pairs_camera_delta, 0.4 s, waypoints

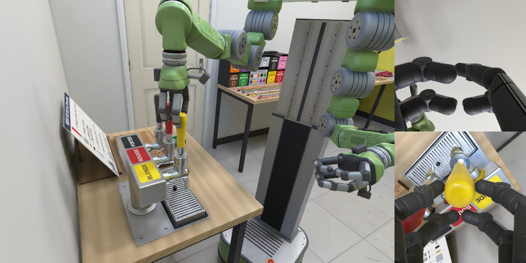R -63 -33 615, -4 89 45, -21 44 -88, 32, tips 19 -24 146, 18 24 145, -18 9 141, -18 -9 141. L 283 115 497, -91 28 -29, 33 10 -94, 0, tips 0 0 147, 18 -11 108, -18 -11 108, -18 11 108. Base. Camera 605, 4 -89 -45

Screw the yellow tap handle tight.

R: position x=+5 y=+6 z=-14 rotation rx=+2.4 ry=-46.9 rz=-23.9 grip=-1 index index_x=+0 index_y=+0 index_z=+1 middle middle_x=+0 middle_y=+11 middle_z=+4 ring ring_x=+0 ring_y=-11 ring_z=+4 | L: position x=+0 y=+0 z=+0 rotation rx=-0.1 ry=+0.0 rz=+0.0 thumb thumb_x=+0 thumb_y=+0 thumb_z=+0 index index_x=+0 index_y=-1 index_z=+1 middle middle_x=+0 middle_y=-1 middle_z=+0 ring ring_x=+0 ring_y=+0 ring_z=+1 | base forward=+0 left=+0 turn_left=+0.0
